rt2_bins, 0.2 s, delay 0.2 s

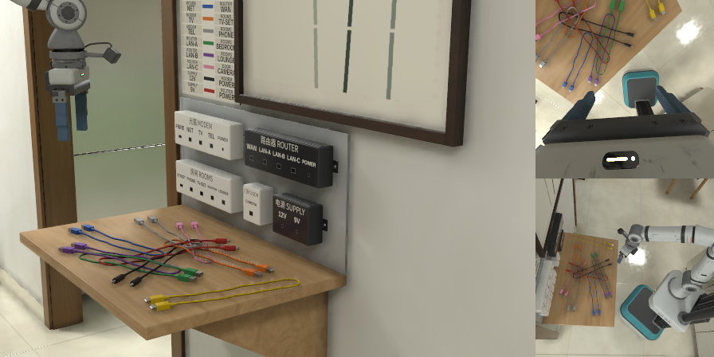R 463 169 305, 0 0 -100, 0 -100 0, 110. Base. Camera 919 -1315 564, -5 97 -23, 100 5 0

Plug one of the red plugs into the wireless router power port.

0 127 128 128 128 128 128 0 157 128 128
